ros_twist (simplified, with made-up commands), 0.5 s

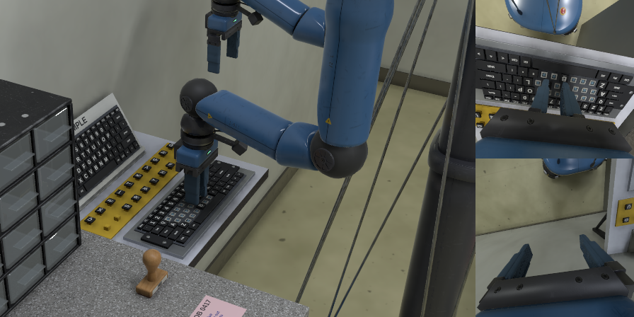R 511 -260 146, 0 0 -100, 0 100 0, 94. L 376 138 31, 0 0 -100, 0 100 0, 25. Base. Camera -233 1360 952, 33 -79 -52, -91 -42 5

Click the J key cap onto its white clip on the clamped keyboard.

right_twist: {linear: {x: 0.000, y: 0.000, z: 0.000}, angular: {x: 0.00, y: 0.00, z: 0.00}}
right_gripper: {position: 0.094}
left_twist: {linear: {x: 0.000, y: 0.000, z: -0.008}, angular: {x: 0.00, y: 0.00, z: 0.00}}
left_gripper: {position: 0.025}
cmd_vel: {linear: {x: 0.000, y: 0.000}, angular: {z: 0.000}}
